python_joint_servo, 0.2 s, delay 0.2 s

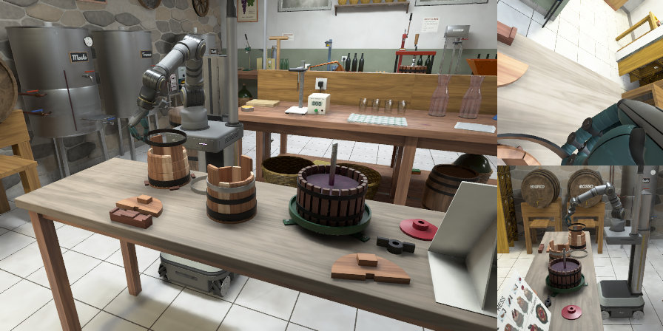R joints -49 26 -43 97 -5 52 49, 500 58 188, -26 5 -96, 76 -61 -24, 0, tips 13 33 104, 21 42 104, 5 42 105. Torso joints 539. Base. Camera 1387 861 514, -86 -37 -36, -39 92 0
arm.servo_j([-0.858, 0.458, -0.752, 1.701, -0.087, 0.901, 0.860])
arm.gripper.move(0.000)
arm.move_thumb(0.013, 0.033, 0.104)
arm.move_index(0.021, 0.042, 0.104)
arm.move_middle(0.005, 0.042, 0.105)
torso.move(0.539)
base.move(0.000, 0.000, 0.000)

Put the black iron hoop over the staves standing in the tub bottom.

arm.servo_j([-0.798, 0.434, -0.715, 1.775, -0.010, 0.790, 0.809])
arm.move_thumb(0.016, 0.063, 0.088)
arm.move_index(0.017, 0.032, 0.099)
arm.move_middle(0.004, 0.029, 0.096)
